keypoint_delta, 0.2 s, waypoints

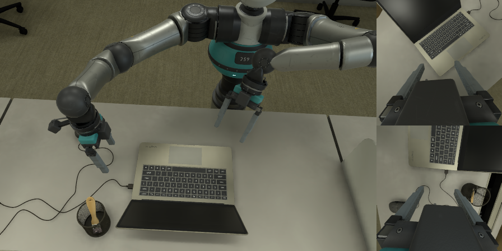R -196 734 427, 15 99 -1, -4 0 -100, 80. L 158 734 520, -31 85 -42, -80 0 60, 80. Camera 880, 3 81 59, 100 -4 0

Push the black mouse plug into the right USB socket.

done
